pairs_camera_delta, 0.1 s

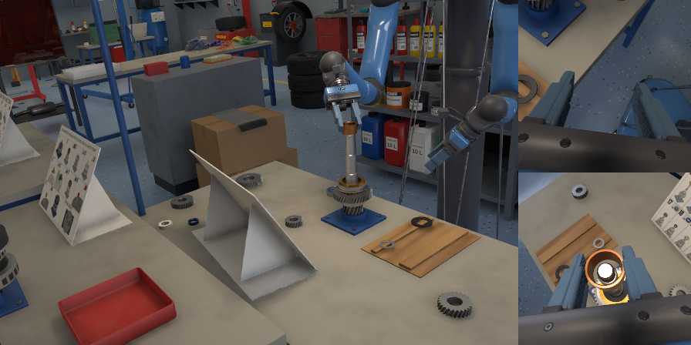R 253 -134 1315, 14 87 -47, -99 14 -4, 41. L 520 -36 1414, -54 63 56, 42 -38 82, 68. Base. Camera 695, -11 -92 -37

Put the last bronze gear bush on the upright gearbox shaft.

R: position x=+5 y=+35 z=+14 rotation rx=+0.0 ry=+0.1 rz=+0.0 grip=-12 | L: position x=+0 y=+0 z=+0 | base forward=+0 left=+0 turn_left=+0.0
